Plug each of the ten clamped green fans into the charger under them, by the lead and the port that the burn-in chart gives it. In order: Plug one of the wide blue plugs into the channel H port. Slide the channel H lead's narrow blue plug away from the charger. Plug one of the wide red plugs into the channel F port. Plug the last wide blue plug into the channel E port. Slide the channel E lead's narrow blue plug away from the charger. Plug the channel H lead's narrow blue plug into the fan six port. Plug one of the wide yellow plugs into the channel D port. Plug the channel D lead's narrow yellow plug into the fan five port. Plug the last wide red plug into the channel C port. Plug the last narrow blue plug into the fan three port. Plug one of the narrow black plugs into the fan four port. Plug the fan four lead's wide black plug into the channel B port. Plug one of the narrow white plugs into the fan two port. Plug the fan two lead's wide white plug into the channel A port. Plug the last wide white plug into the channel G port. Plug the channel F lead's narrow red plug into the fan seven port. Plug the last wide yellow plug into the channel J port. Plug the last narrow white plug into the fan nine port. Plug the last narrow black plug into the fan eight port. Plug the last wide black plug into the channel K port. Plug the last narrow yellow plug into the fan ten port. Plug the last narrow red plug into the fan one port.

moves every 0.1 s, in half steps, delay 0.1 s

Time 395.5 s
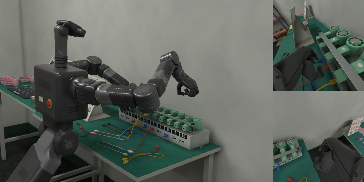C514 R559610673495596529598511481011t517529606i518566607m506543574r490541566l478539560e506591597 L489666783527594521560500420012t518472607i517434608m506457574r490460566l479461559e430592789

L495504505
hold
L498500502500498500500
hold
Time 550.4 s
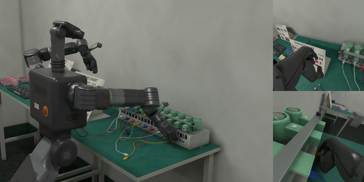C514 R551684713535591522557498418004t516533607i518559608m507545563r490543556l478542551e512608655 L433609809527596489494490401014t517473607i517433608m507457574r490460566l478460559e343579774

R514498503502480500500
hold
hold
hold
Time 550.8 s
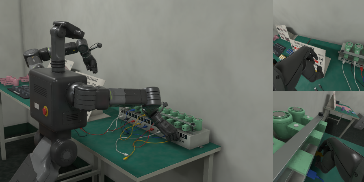C514 R551684714532591525564499423004t515533606i518559608m507545563r490543556l478542551e514606652 L433609809527596489494490401014t517473607i517433608m507457574r490460566l478460559e343579774

R504498499t503512494i503487493
R499498496t500499500i500499500
R497498495i499501500
R497498495500500502500t499498500i498502500
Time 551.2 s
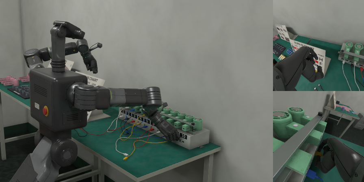C514 R551684713532591525564499423005t516532607i519560609m507545563r490543556l478542551e514606652 L433610810527596489494490401014t517473607i517433608m507457574r490460566l478460559e343579774

R490500490499500506500t499498500i499502499
R483500484496502507500t500497501i500503500
R477498481496504509500t500493501i499507499m500499504r500500503l500499503
R477498481496504507500t501495500i499506499m500498507r500499504
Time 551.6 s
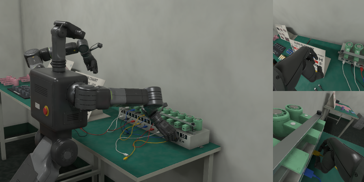C514 R549684712529593524564500423009t515530607i518563608m507545563r490543556l478542551e515605651 L433610810527596489494490401014t517473607i517433608m507457574r490460566l478460559e343579774

R484498487497502506500t501498499i499503499m500499509r500497505l501498506
Rr500498505l500499503
Rt501501499m500501504r500500504l500500503
Rt501501500r500501503l500500502
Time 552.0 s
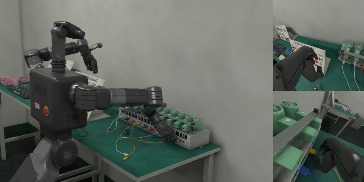C514 R546685710527594522563500422014t516526607i517567607m507543572r490540562l478540556e515605650 L433610810527596489494490401014t517473607i517433608m507457574r490460566l478460559e343579774

Rm500500502r500500502
Rr500500502e499490506
Rl500500501e495472515
Rr500499501e491460525
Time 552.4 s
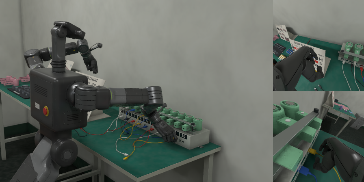C514 R546685710527594522563500422013t517527607i517567607m507543574r490541565l478540558e515604650 L433610810527596489494490401014t517473607i517433608m507457574r490460566l478460559e343580774

Rr500499501e486454530
Rl501499501e482454531
Re480456531
Re477460532
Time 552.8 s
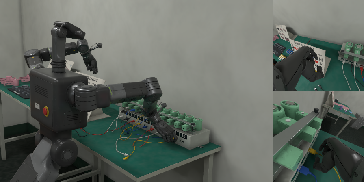C514 R546685710527594522563500422013t517527607i517567607m507543574r490540566l478539559e513596655 L433610810527596489494490401014t517473607i517433608m507457574r490460566l478460559e343580774

hold
hold
hold
R492478490t500501500i500498500
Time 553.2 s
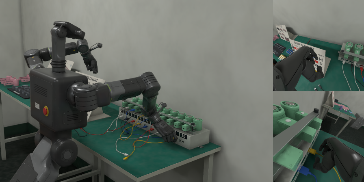C514 R546684710527594522563500422013t517527607i517567607m507543574r490540566l479539559e510591659 L433610810527596489494490401014t517473607i517433608m507457574r490460566l478460559e343580774

R483456484500502500500t500503499i500497499m500500499r500500499e512474478
R473422480500508500500t500501500i500499500m499500500r500501500e523468458
R466406477500514500500t500504499i500497499m500500499r500500499e526476450
R454398473502526500500t500499500i500500501m500500501r500500501e515466466
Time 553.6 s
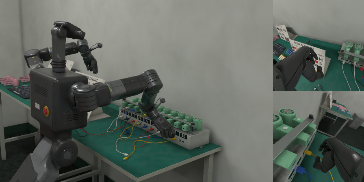C514 R542675707527594521560500420010t517529606i518565607m506543574r490540566l479539559e513587655 L433610810527596489494490401014t517473607i517433608m507457574r490460566l478460559e343580774

R439410468502538498500t500499500e503466486
R424436463500548498500e495472505
R412460458500556498500
R407480453498562498500r500500499e488492520
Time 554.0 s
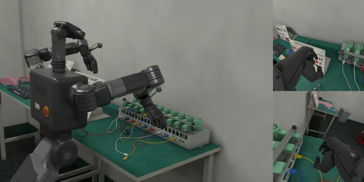C514 R530659701533593514538501407011t517528606i518565608m506543575r490540567l479539560e514581650 L433610810527596489494490401014t517473607i517433608m507457574r490460566l478460559e343580774

R407490453498562498500e490498520
R406498451498562498500e493502515
R406504451500562498500
R407500453498562498500
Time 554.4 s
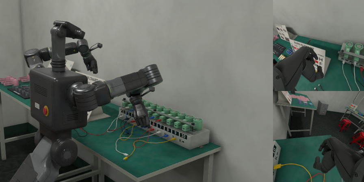C514 R512658691538593500498501400011t517528606i518565608m506543575r490540566l479539559e513580653 L433610810527596489494490401014t517473607i517433608m507457574r490460566l478460559e343579774

R407502453498562498500
R407512453498562500500
R407524453498562500500
R419548458498554500500
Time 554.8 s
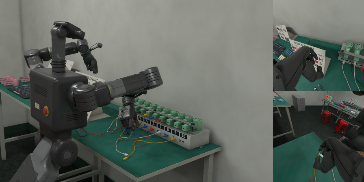C514 R495659682536592484459501409011t517528606i518565608m506543575r490540566l479539559e513582652 L433610810527596489494490401014t517473607i517433608m507457574r490460566l478460559e343580774

R432570464498546500500e509560498
R452584474500532500500
R472582484500520500500
R487566491
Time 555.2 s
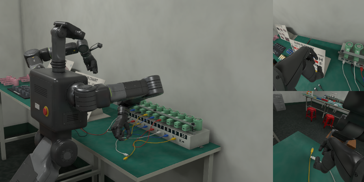C514 R483672676532591474436500423011t517528606i518565608m506543575r490540566l479539559e515592652 L433610810527596489494490401014t517473607i517433608m507457574r490460566l478460559e343580774

R495544495
R498522498
hold
hold
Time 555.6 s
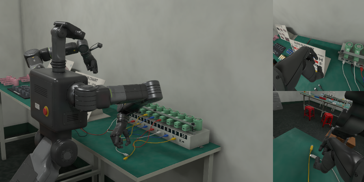C514 R482680676531591473434500425011t517528606i518565608m506543575r490540566l479539559e514599653 L433610810527596489494490401014t517473607i517433608m507457574r490460566l478460559e343580774

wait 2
R501510496500502500500
R503522494500504500500
R505536495500506500500e502536492
R505540495500508500500e503548486
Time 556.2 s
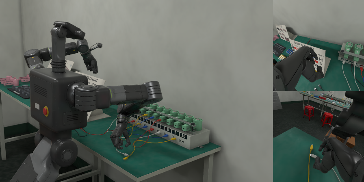C514 R482683675530591473433500426011t517528606i518565608m506543575r490540566l479539559e514602653 L433610810527596489494490401014t517473607i517433608m507457574r490460566l478460559e343580774

R503538494e500544488
R503528496
R500518498502500500500
R498512498
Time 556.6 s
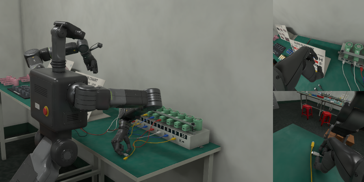C514 R483690675529591472431500428011t517528606i518565608m506543575r490540566l479539559e514609651 L433610810527596489494490401014t517473607i517433608m507457574r490460566l478460559e343580774

hold
hold
Rt500503500i500497500
Rt500505500i500495500
hold
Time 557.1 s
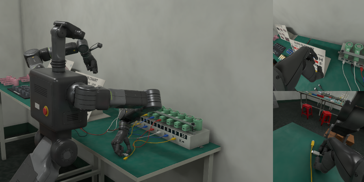C514 R483691675529592472431500428010t517528606i518565608m506543575r490540566l479539559e514609651 L433610810527596489494490401014t517473607i517433608m507457574r490460566l478460559e343580774

Ri501495500
Rt500502500i501495500
Ri501495500
Ri499500500
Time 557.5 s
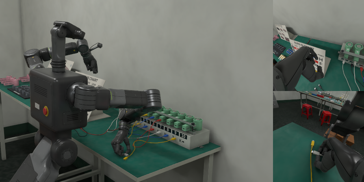C514 R483691675529592472431500428003t518533606i519559608m507543575r490540566l479539559e514609651 L433610810527596489494490401014t517473607i517433608m507457574r490460566l478460559e343580774

Rt500501499i500498499m500500499
Rt500504498i500496498m500500497r500500497l500500498
Rt500505497i501494497l501500497
Rm500500497r500500497
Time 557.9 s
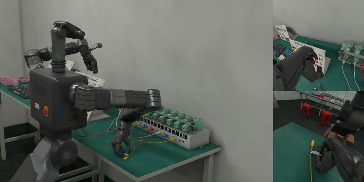C514 R483691675529592472431500428002t518534606i518558607m507543573r490540564l479539558e514609651 L433610810527596489494490401014t517473607i517433608m507457574r490460566l478460559e343580774

Rt500506498i501493497m500500497r500500497l501501497
Rm500500497r500500497
Rm500500497r500500497l500500498
Rm500500497r500500497l500500498
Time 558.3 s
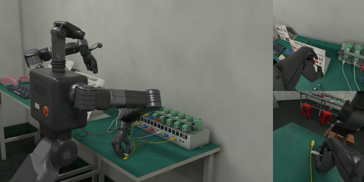C514 R483691675529592472431500428001t518534606i518558608m507543569r491540560l479540555e514609651 L433610810527596489494490401014t517473607i517433608m507457574r490460566l478460559e343580774

hold
R502498498m500500497r500501498l500501498
R502494498
R502488498m500500497r499501498l500501498
R500478498t501504498i501495497m500501498
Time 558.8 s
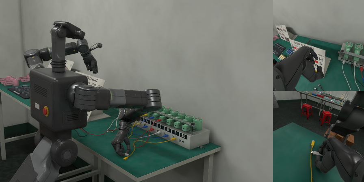C514 R483691675529592472431500428001t517534606i518557608m507543565r491540558l479540552e514609651 L433610810527596489494490401014t517473607i517433608m507457574r490460566l478460559e343580774

R498468498t501502499i501496498r499501499l500501499
R498458498m500501501r500502500l500500501
R498456498t500502499r500501501
R500462498m500500502
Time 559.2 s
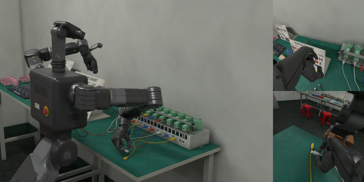C514 R483684675529592472431500428002t518534606i519557608m507544564r490542557l478541552e515606650 L433610810527596489494490401014t517473607i517433608m507457574r490460566l478460559e343580774

R501474496
R500486498
hold
hold
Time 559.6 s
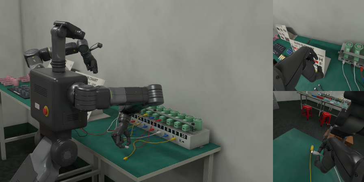C514 R483680675529592472431500428002t518534606i519557608m507544565r490542558l478541552e516602649 L433610810527596489494490401014t517473607i517433608m507457574r490460566l478460559e343580774

hold
R502476498500498500500
R508452502500496500500
R519420508500488500500
R530408512498478500500e497436506
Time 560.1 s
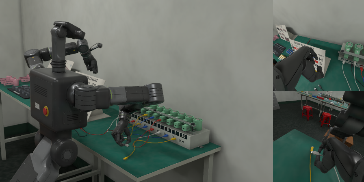C514 R484676675529592473431500427002t518534606i519557608m507544565r490542558l478541552e516600649 L433610810527596489494490401014t517473607i517433608m507457574r490460566l478460559e343580774

R553412523498462500500e486418520
R567434532498450500500r500500501e481430525
R580460538498444498500t500503498i501495497m500500499r500501500e481454525
R584478539498440498500t500504498i501494497r500501499l500501499
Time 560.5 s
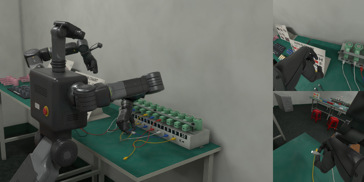C514 R493661680535591479449499414002t518534606i519557608m507544565r490542558l478541552e515586651 L433610810527596489494490401014t517473607i517433608m507457574r490460566l478460559e343580774

R584492539498440498500t500505498m500500498
R584496539498440498500i501493496r500501498
R584498539499440496500t500506497
R586498539499440496500m500501499
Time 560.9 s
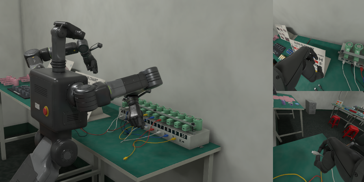C514 R509658689541591493486499401002t518534606i519557608m507544564r490543557l478542552e513583653 L433610810527596489494490401014t517473607i517433608m507457574r490460566l478460559e343580774

R586500539499438496500
R586500539500438498500
R584502537500440498500
R584504539501440496500
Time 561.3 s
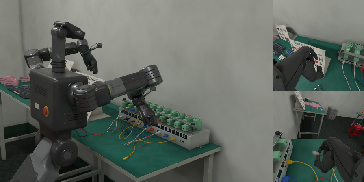C514 R526658698542590509526497404002t518534606i518557608m507545563r490543556l478542551e513580652 L433610810527596489494490401014t517473607i517433608m507457574r490460566l478460559e343580774

R579516536501446496500
R571528534502456498500
R552532526502474498500
R537528521502488498500
